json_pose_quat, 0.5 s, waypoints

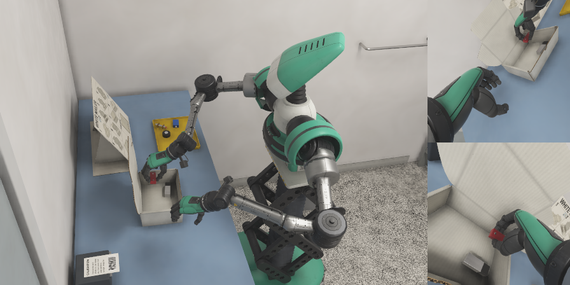R 570 -56 938, 18 -6 -98, 98 -4 19, 18, tips 15 32 123, 23 64 124, 7 64 125, -10 42 56, -22 42 51. L 480 235 1001, 14 -10 -99, -81 56 -17, 52, tips 15 -13 124, 21 -80 125, 4 -80 125, -13 -81 121, -28 -83 109. Base. Camera 659 1248 2150, -20 -76 -62, -97 23 3
{"right": {"position": [0.570, -0.056, 0.938], "rotation": [0.086, 0.720, 0.687, 0.045], "gripper": 0.018, "thumb": [0.015, 0.032, 0.123], "index": [0.023, 0.064, 0.124], "middle": [0.007, 0.064, 0.125], "ring": [-0.010, 0.042, 0.056], "little": [-0.022, 0.042, 0.051]}, "left": {"position": [0.480, 0.235, 1.001], "rotation": [0.038, -0.462, 0.883, -0.076], "gripper": 0.052, "thumb": [0.015, -0.013, 0.124], "index": [0.021, -0.080, 0.125], "middle": [0.004, -0.080, 0.125], "ring": [-0.013, -0.081, 0.121], "little": [-0.028, -0.083, 0.109]}, "base": [0.000, 0.000, 0.000]}

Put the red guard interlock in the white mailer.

{"right": {"position": [0.571, -0.057, 0.873], "rotation": [0.122, 0.717, 0.684, 0.054], "gripper": 0.003, "thumb": [0.018, 0.067, 0.107], "index": [0.021, 0.047, 0.118], "middle": [0.005, 0.046, 0.116], "ring": [-0.010, 0.043, 0.056]}, "left": {"rotation": [0.037, -0.462, 0.883, -0.076]}}
